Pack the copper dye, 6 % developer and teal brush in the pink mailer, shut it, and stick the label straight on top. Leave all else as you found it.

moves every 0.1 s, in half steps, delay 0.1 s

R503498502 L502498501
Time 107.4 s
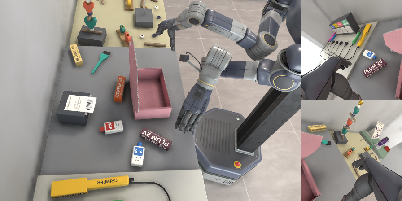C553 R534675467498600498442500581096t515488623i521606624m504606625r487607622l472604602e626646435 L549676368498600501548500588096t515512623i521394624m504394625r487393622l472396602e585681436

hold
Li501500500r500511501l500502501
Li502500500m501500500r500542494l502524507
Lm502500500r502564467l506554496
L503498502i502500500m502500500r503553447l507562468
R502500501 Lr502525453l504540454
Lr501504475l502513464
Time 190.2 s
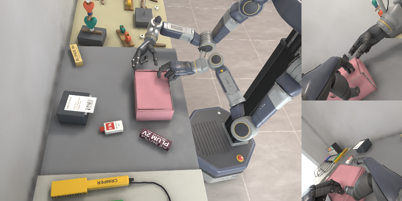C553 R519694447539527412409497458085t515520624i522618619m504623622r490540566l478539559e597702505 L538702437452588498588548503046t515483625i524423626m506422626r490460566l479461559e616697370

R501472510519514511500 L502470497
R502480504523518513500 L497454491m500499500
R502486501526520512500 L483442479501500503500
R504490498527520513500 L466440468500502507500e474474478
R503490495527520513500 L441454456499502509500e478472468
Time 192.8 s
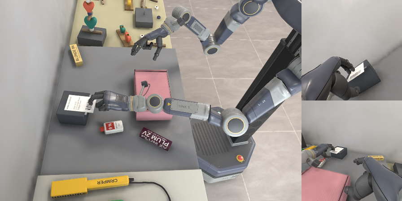C553 R516685450488577438402482496085t515520624i522618619m504622622r490540566l478539559e602704503 L466700390430571503571570497045t515483625i524423626m506423626r490460566l479461559e597680367

Ri502477506m503473503 L502496501t500495500i499507500m500506500
Ri501479505m502476502 L499496502t500495500i500507500
Ri500484501m500487500 L496496502t500495500i500507500m500506500
Ri500486500m500488500 L493498500t500495500i500507500m500506500
Ri500487500m500488500 L490498501t500495500i500507500m500506500
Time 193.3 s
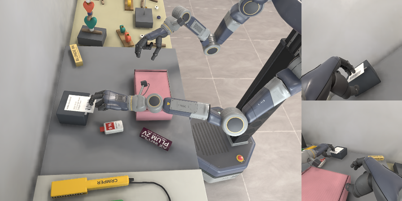C553 R516685450488577438402482496050t515529625i524593625m506595625r490540566l478539559e602704503 L466700390430571503571570497033t515478625i524431626m506430626r490460566l479461559e596680368

Ri500487500m500488500 L490498501t500495500i500507500m500506500
Ri500488500m500488500 L490498501t500495500i500507500m500506500
Ri500488500m500488500 L490496501t500495500i500507500m500506500
Ri500488500m500488500 L491496499t500495499i500508499m500506499
Ri500496500m500488500 L494496501t499494499i500508499m500506499
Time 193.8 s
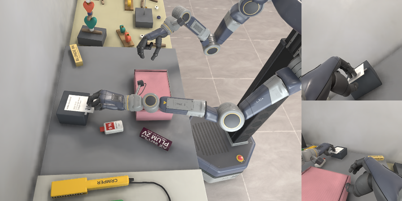C553 R516685450488577438402482496033t515529625i524575625m506578625r490540566l478539559e602704503 L462700391430571503571570497017t516472625i524441626m506438626r490460566l479461559e593678372

Ri500495500m500495500 Lt499495500m500506500
Rm500495500 L502498501t500501500i500501500
Rt501503499m500500499r500500499 L503500499500502500500m500505500
Rt501500500m500498500r499500500 Lt501495498i499503499m500501499
Lt501490498i499505499m500502498r500500498l500500499
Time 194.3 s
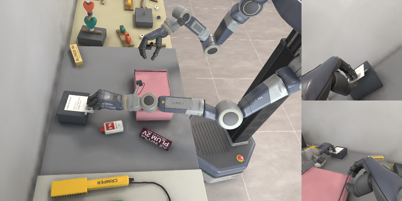C553 R516685450488577438402482496020t515530624i524565625m506565625r490540566l478539559e602704503 L461699391429571503571571496008t515470625i524447626m506446626r490460566l479461559e592678373

Lr500500497l500500498
Rt500499500 Li499505498m499503498l500500497
Rr501500500 Lr500500497
R500500500 L500500500t500492498i498506498l500499498
L500496500t501491497i498506497m500503499r500500497l500499498
